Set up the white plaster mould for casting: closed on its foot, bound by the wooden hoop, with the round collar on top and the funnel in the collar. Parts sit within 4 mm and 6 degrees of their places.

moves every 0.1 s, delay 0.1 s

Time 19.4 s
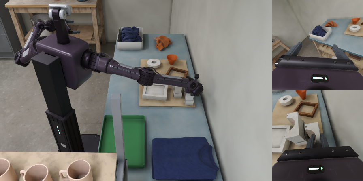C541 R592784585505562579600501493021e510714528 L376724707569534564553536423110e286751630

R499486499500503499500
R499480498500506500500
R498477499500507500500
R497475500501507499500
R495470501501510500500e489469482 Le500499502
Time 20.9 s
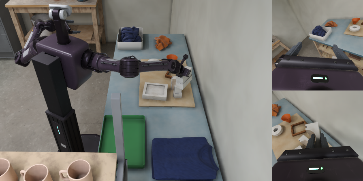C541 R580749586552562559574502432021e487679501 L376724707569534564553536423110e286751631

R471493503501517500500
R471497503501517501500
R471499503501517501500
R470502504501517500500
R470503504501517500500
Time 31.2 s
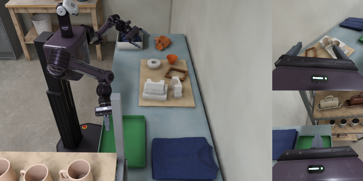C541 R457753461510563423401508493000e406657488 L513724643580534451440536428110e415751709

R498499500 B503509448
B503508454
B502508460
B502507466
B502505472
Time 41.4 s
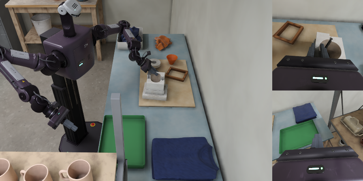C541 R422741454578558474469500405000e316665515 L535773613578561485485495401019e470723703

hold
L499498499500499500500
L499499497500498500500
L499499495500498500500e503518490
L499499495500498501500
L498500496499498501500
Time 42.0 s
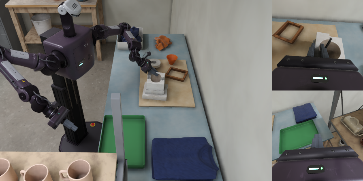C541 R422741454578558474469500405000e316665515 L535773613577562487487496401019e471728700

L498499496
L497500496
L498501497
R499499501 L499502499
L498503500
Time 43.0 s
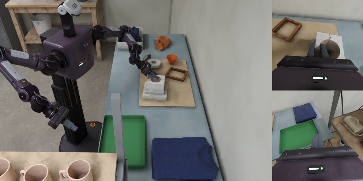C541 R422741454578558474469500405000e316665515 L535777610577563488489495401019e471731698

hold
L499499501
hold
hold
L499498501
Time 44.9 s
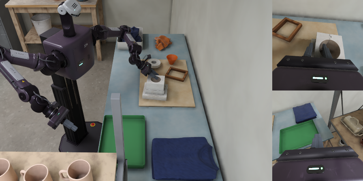C541 R422741454578558474469500405000e316665515 L535777610577563488489495401033e471731698

R501500503 L499498500
R505500507 L499494500
R512500515500498500500 L502487502
R521500525500496500500 L508481507500501499500
R528501533500494500500 L516481514501503499500
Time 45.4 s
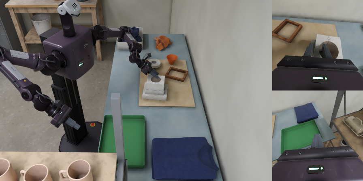C541 R424741457578558475470500405000e316665515 L535774610577563488489495401033e472732697

R533502539500492500500 L525490522501505499500
R535502542500492500500 L533500527500507498500
R535501543500491500500 L536506529500508498500
R535501542500491500500 L536507529500509497500
R535502541500491500500 L535510528500509497500
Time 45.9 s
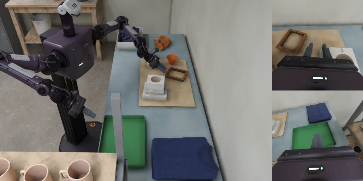C541 R443743480581558488485500401000e320668505 L551771623577561480478497403033e466716706

R535502540500491499500 L534515527501508497500
R535502540500491499500 L532520526500508497500
R532501538500491500500 L527522522500507497500
R523500529500494500500 L518520515500505498500
R516500520500496500500 L510518509500504499500
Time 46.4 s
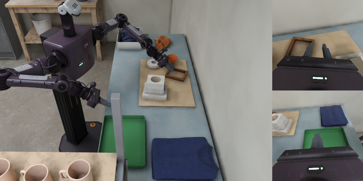C541 R460744501582558500501500400000e332684486 L567780636576557470465499406033e464712708

R513500517500497500500 L506515507500503498500
R513500516500497500500e528582483 L506515507500502498500
R516501519500496500500e541579491 L506520505500502499500
R520501525500495500500e549565496 L504524504500502500500
R517501522500497500500e541541499 L502520503
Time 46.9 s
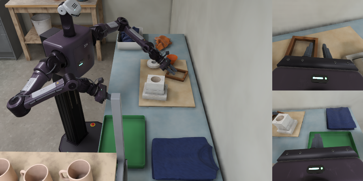C541 R470744513582558507509500400000e347721476 L572792640575556466459500409033e465719707

R510500514500498500500 L500512502
R503499506 L498505500
hold
hold
R498500499
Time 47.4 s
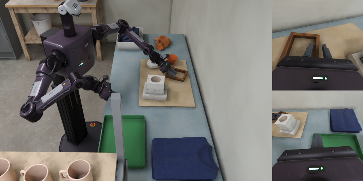C541 R475744518581558509511500401000e359732477 L573797641575556465458500409033e466723705

hold
hold
L499498500
R498499499
hold
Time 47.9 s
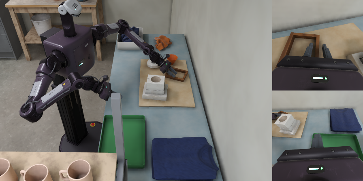C541 R475745518581558509511500401000e359732477 L573797641575556465458500409033e466723705

hold
R498499500
hold
L499501500
L500505500
L500510499500500499500
L499514499
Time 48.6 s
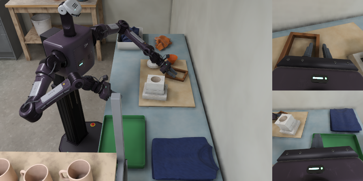C541 R475744518581558509511500401000e358731477 L574798641575556465458500409033e466724705

L499514500
L499509500
L499504501
L498501500
hold
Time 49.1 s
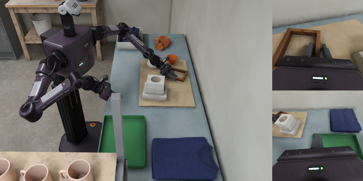C541 R475744518581558509511500401000e358731477 L574804641576555465458500409033e466728703

L498499500500500500466
hold
L499499500
hold
hold
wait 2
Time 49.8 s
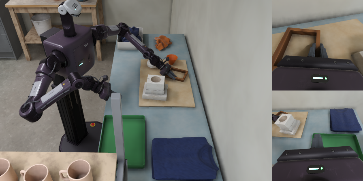C541 R475745518581558509511500401000e358731477 L574804641576556465458500409015e466728703

hold
L499493500
L498486500
L498474499
L496464497
L491457491500499500500
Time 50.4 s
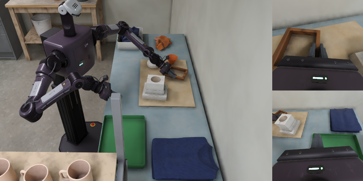C541 R475745518581558509511500401000e358731477 L573801641575556465458500409014e466724705

L486455486
L482456479500499499500
L477461474501498500500
L473468470
L470474467500499500500
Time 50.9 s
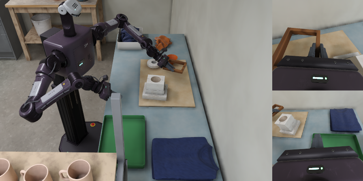C541 R475744518581558509511500401000e358731477 L567778633576556467460500408014e464712708

L468480465500499499500
L467485463500498499500
L467487462
L466490462500499500500
L466492462500499500500
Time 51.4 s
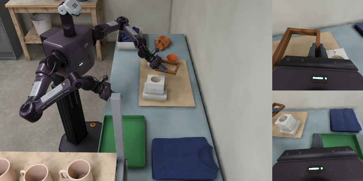C541 R475745518581558509511500401000e358731477 L551767613578555470464500407014e467718705

L466494463500499500500
L468497464500499500500
L470500467500499500500
L475503473500499500500
L482507481
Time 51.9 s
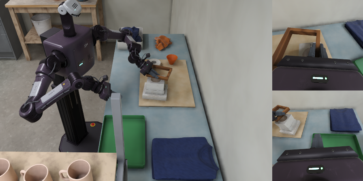C541 R475745518581558509511500401000e358731477 L533764591578555472466500406014e474738690

L489508489
L495507496
L498504500
hold
hold
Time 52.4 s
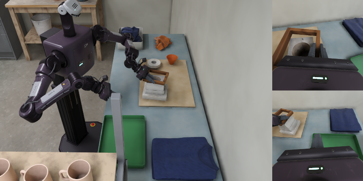C541 R475745518581558509511500401000e358731477 L528768584578555472466500406014e476741686

hold
L499499501
L499499502
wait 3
L499500501
L499501501
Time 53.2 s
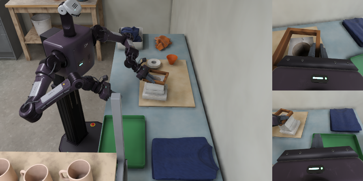C541 R475745518581558509511500401000e358731477 L528768585578555472466500406014e476741686

L499502501
L500504501
L500505501501500500500
L499504501
L499503501
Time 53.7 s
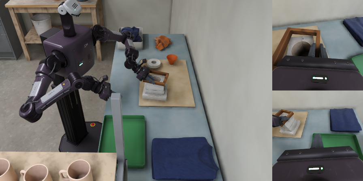C541 R475745518581558509511500401000e358731477 L529770585578556472466500406014e477739687

L499502501
L499501501
hold
hold
L499501500500500500514
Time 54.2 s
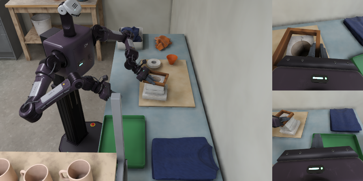C541 R475744518581558509511500401000e358731477 L529772585578556472467501406014e477737688

hold
hold
hold
hold
hold
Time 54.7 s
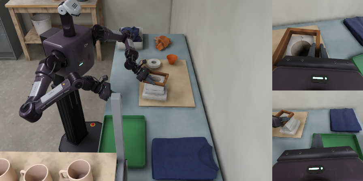C541 R474745518581558509511500401000e358731477 L528772585578556472466501406023e477737688

R500499503 L499497501
R504501507 L498494501
R511504514502500501500 L498490500
R520507524504500501500 L500484500
R527509532506499502500 L502481505499502501500
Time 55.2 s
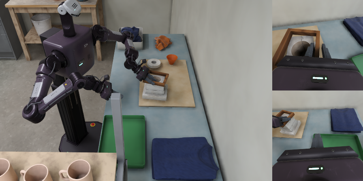C541 R477745521581558510511501401000e364735477 L528770585578555472466501406028e477740687

R531511538507499502500 L505480516497505503500e494494514
R533511541507500502500 L507482525495507504500e492471533
R532511542508500503500 L508486530494508505500
R532511541509499503500 L508490531494509505472
R532511538509500502500 L508493529494509505500
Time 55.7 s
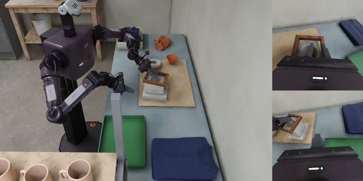C541 R494752541578560518512515402000e390745486 L531761594572558461458492410028e471731698

R531510537509500502500 L508495527494510505500
R531510537509500502500 L508496527495510505500
R532510537509500502500 L508497528495510505500
R533511537509499502500 L508500528495508505500
R531510536508499501500e525506528 L507502525496506504500
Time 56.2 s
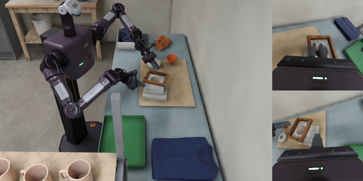C541 R511758563574561529511532406000e408750499 L536759610558559444444478420004e459689710

R526508531506500501500 L505505519498505503500
R520506524504500500500 L503506513499503502500
R513503514503500500500 L500506506
R507502507 L498504501
R502500502
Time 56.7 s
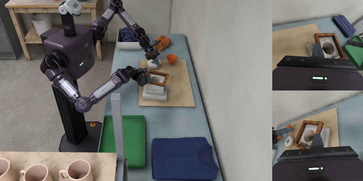C541 R524763580572560536511541409000e419751511 L539762619550559437439472426000e456682709

L498500500
hold
hold
R499502499501501499500 L499502499499501499500
R499506499 L499505498
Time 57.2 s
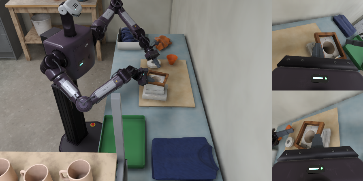C541 R525763581572559536511541410000e419751512 L538762619550559437440472425000e456683709

R499510500 L498510497
R499512500 L498514498
R499513501 L498515499
R499512501 L498513499
R500507503 L497507496
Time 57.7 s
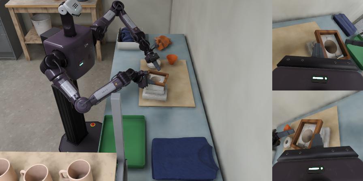C541 R526768581573559536510542410000e417753511 L538768618550558436439472426000e458688710

R500502505 L496502494
R500499505 L496500494
R500499504 L496500495
R500499504501499500500
hold
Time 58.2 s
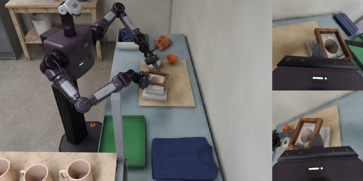C541 R526771582573559535510542410000e417754512 L538771617551558437439473425000e459691710

hold
R500496504501497500500 L494497497500499501500
R502494503501494500500 L492495497499496501500
R504494503501490499500 L490495498499492500500
R505496503501487499500 L489497498499489500500
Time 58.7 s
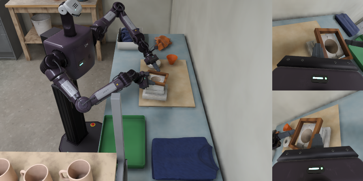C541 R527770582571559538513542410000e418753512 L537770617553559439442472423000e459689710

R504497503501488499500 L490497498499491500500
R502497504501492499500 L493497497499494500500
R501497505
hold
hold
